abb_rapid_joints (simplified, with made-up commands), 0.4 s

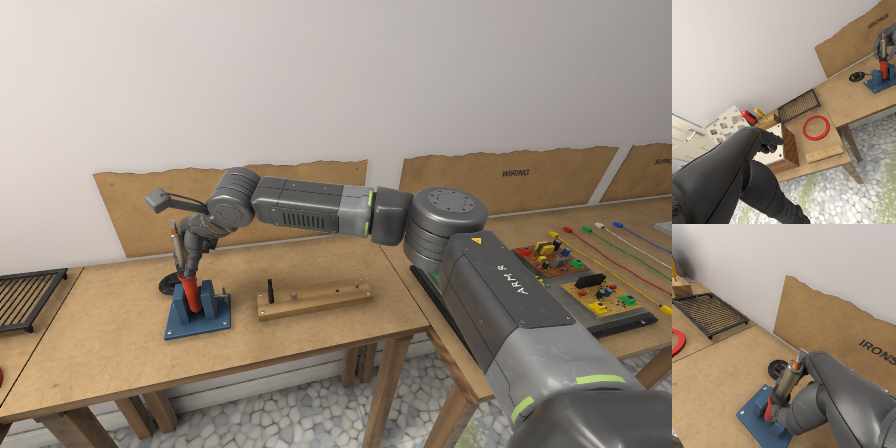R joints 97 28 -91 78 74 -51 60, 644 -44 157, -3 37 -93, 100 7 0, 22, tips 15 29 124, 24 66 125, 6 66 125, -10 40 62, -21 40 56. L joints 32 108 12 108 107 -86 21, 356 431 392, 0 0 -100, -100 0 0, 96, tips 15 12 123, 21 -106 124, 4 -106 125, -13 -107 122, -28 -104 102. Torso joints 230. Base. Head -31 28. Camera 121 -45 558, 71 -45 -54, -51 -86 5
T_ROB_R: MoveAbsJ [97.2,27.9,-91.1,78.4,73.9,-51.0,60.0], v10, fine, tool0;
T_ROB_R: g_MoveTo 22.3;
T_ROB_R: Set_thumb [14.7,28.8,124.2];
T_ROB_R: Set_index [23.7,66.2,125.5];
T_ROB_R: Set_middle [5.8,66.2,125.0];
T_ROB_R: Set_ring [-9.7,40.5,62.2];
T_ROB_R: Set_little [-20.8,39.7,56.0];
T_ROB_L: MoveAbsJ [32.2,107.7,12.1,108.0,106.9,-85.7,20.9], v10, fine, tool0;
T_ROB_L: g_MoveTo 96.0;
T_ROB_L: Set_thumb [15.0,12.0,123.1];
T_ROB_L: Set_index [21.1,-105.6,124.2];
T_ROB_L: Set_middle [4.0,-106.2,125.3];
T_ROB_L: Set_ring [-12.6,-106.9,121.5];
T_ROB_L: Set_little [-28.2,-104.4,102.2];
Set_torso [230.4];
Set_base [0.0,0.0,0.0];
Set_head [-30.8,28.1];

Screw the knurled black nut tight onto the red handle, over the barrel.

T_ROB_R: MoveAbsJ [97.9,18.3,-92.3,82.0,50.9,-79.8,114.2], v100, fine, tool0;
T_ROB_R: g_MoveTo 7.3;
T_ROB_R: Set_thumb [17.2,47.9,118.4];
T_ROB_R: Set_index [22.0,55.2,122.6];
T_ROB_R: Set_middle [5.5,57.1,121.4];
T_ROB_R: Set_ring [-9.6,40.9,58.0];
T_ROB_R: Set_little [-20.9,40.1,53.1];
T_ROB_L: MoveAbsJ [32.2,107.6,12.0,108.0,106.8,-85.6,20.9], v10, fine, tool0;
